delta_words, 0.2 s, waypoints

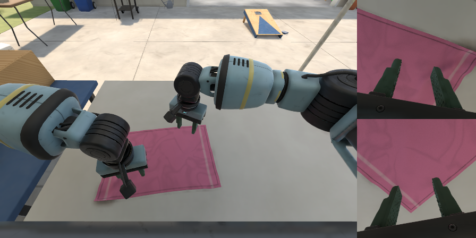R 30 429 318, 1 100 -1, -89 1 45, 48. L -139 440 149, -1 100 0, -97 -1 -24, 46. Base. Head 0 50. Camera 531, 0 77 64, 100 0 0

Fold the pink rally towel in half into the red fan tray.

R left 36 down 6 away 18 ccw 9 L right 24 down 6 near 5 cw 2
